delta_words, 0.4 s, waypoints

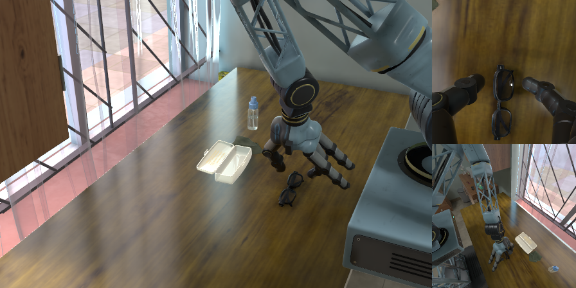R 200 705 1178, 12 94 32, 93 0 -36, 54, tips 0 -40 176, 30 123 158, 0 37 178, -30 123 158. Camera 752, 0 48 88, 100 0 0

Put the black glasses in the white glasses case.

R down 23 away 1 tipaway 0 open 1t500500500i500502499m500500500r500502499
